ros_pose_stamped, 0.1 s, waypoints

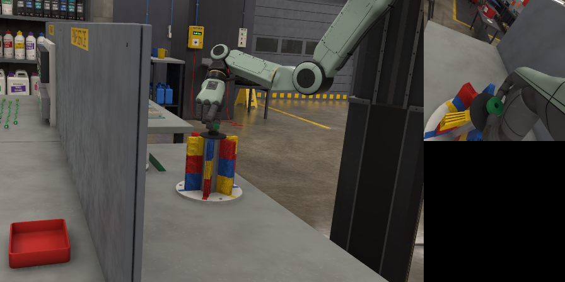R 169 -481 215, 0 0 -100, 95 32 0, 17, tips 22 31 128, 23 82 130, 8 51 86, -13 48 76. Base. Camera 1351 322 510, -81 -55 -23, -57 82 7
pose: {position: {x: 0.1685, y: -0.4806, z: 0.2148}, orientation: {x: 0.582, y: 0.813, z: 0.000, w: 0.001}}
gripper: {position: 0.0170}
thumb: {thumb_x: 0.0220, thumb_y: 0.0306, thumb_z: 0.1278}
index: {index_x: 0.0229, index_y: 0.0820, index_z: 0.1296}
middle: {middle_x: 0.0083, middle_y: 0.0515, middle_z: 0.0859}
ring: {ring_x: -0.0134, ring_y: 0.0483, ring_z: 0.0759}
base: {forward: 0.0000, left: 0.0000, turn_left: 0.000}

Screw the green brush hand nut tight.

pose: {position: {x: 0.1661, y: -0.4806, z: 0.2153}, orientation: {x: 0.754, y: 0.657, z: 0.000, w: 0.000}}
gripper: {position: 0.0027}
thumb: {thumb_x: 0.0229, thumb_y: 0.0385, thumb_z: 0.1260}
index: {index_x: 0.0238, index_y: 0.0731, index_z: 0.1277}
middle: {middle_x: 0.0083, middle_y: 0.0517, middle_z: 0.0805}
ring: {ring_x: -0.0134, ring_y: 0.0488, ring_z: 0.0717}
base: {forward: 0.0001, left: 0.0000, turn_left: -0.001}
